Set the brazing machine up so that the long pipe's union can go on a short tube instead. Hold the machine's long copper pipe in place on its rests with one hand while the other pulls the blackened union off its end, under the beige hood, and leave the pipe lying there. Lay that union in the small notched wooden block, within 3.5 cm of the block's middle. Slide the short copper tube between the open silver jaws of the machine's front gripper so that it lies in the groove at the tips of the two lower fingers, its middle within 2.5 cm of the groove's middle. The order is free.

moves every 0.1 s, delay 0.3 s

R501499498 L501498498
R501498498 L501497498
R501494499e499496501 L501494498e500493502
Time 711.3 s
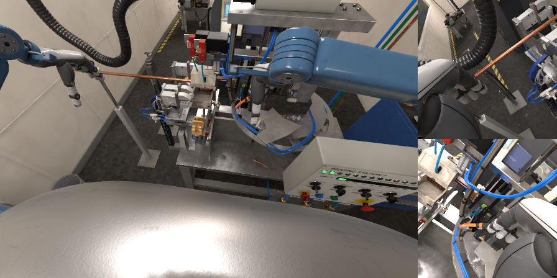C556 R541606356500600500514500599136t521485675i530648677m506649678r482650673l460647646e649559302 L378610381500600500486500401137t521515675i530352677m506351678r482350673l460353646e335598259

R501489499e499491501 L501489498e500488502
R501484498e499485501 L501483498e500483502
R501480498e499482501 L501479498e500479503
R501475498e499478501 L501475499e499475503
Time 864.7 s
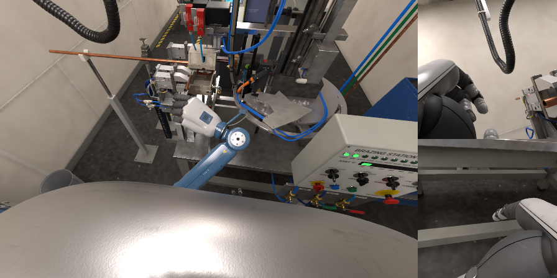C556 R523769304462590520562508578136t586472659i533675664m506712651r486554583l470553577e600661199 L472623367434549557556583494015t525459655i524408657m509439605r486443594l470444585e447664267

hold
hold
hold
hold
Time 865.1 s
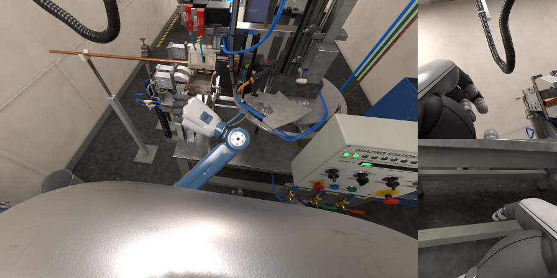C556 R523769304462590520562508578136t586472659i533675664m506712651r486554583l470553577e600661199 L472623367434549557556583494015t525459655i524408657m509439605r486443594l470444585e447664267

hold
hold
hold
hold
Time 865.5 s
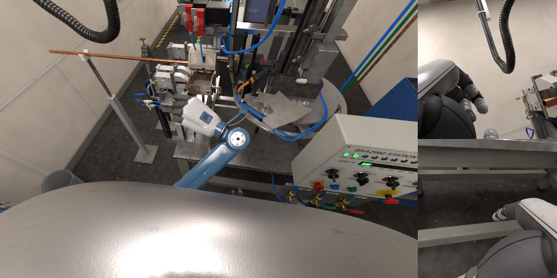C556 R523769304462590520562508578136t586472659i533675664m506712651r486554583l470553577e600661199 L472623367434549557556583494015t525459655i524408657m509439605r486443594l470444585e447664267

done
